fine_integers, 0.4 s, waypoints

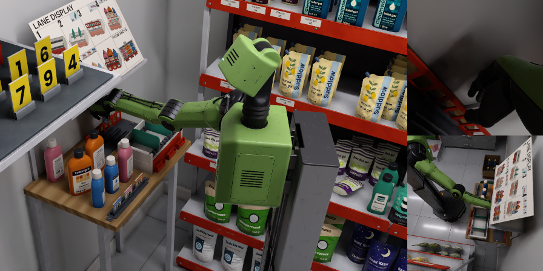R 585 -660 949, -10 -47 -88, 91 -41 11, 21, tips 15 29 124, 24 64 125, 6 65 125, -10 40 66. Base. Camera 179 1065 2125, 0 -82 -58, -100 -4 7
58542,-65993,94942,23265,14566,-4875,2100,1482,2877,12442,2375,6450,12534,583,6505,12488,-995,4023,6605,0,0,0

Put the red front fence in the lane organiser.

58709,-65743,92090,23184,14954,-4576,2110,1495,2835,12443,2374,6454,12532,581,6509,12485,-997,4023,6614,10,-1,-2
